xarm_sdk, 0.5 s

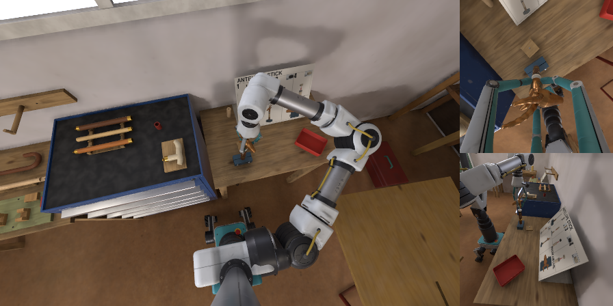R 475 -138 1010, 0 0 -100, -88 -47 0, 20, tips 0 -16 198, 14 8 199, -14 9 199. Base. Camera 185 -18 1712, 35 -6 -93, -18 -98 0
arm.set_servo_cartesian([474.6, -137.6, 1009.6, 179.8, 0.2, -61.8])
arm.set_gripper_position(97)
arm.move_thumb(0.0, -16.2, 198.3)
arm.move_index(14.1, 8.0, 198.9)
arm.move_middle(-13.7, 9.3, 198.8)
base.move(0.0, 0.0, 0.0)

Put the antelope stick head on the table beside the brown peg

arm.set_servo_cartesian([501.8, -149.7, 1011.1, 179.9, 0.4, -44.2])
arm.set_gripper_position(25)
arm.move_thumb(0.0, 0.9, 193.3)
arm.move_index(-9.9, -5.0, 188.5)
arm.move_middle(10.6, -5.2, 188.2)
base.move(0.0, 0.1, 0.0)
